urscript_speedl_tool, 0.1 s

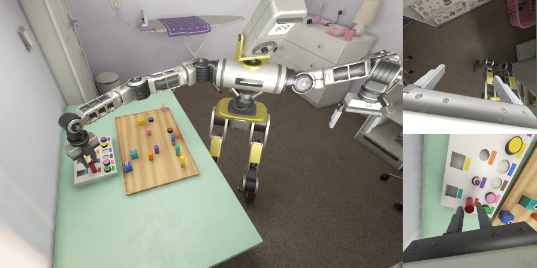R -437 693 581, 0 100 0, 60 0 80, 29. L 550 484 596, 0 100 0, -98 0 19, 110. Base. Camera 781, 2 67 74, 100 -3 0

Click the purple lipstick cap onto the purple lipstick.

speedl(in_tool([-0.038, 0.086, -0.103, 0.00, 0.00, 0.16]), a=5) # right
rq_move(187) # right
speedl(in_tool([0.000, 0.000, 0.000, 0.00, 0.00, 0.00]), a=5) # left
rq_move(0) # left
set_base([0.000, 0.000, 0.00])
